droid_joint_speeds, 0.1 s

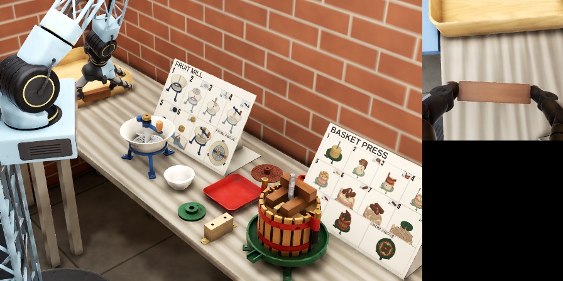R joints -30 44 38 132 21 -8 12, 225 538 163, -15 45 -88, 93 36 3, 104, tips 0 -62 176, 30 126 155, 0 66 180, -30 126 156. Torso joints 593. Base. Camera 278 -1556 1218, 16 83 -53, 98 -18 0

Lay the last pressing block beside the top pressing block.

[0.54, -0.29, 0.17, 0.21, -0.02, 0.09, 0.06, 0.41, 0.000, 0.000, 0.000, 0.000, 0.000, 0.000, 0.000, 0.000, 0.000, 0.000, 0.000, 0.000, 0.000, 0.000, 0.000, 0.00]
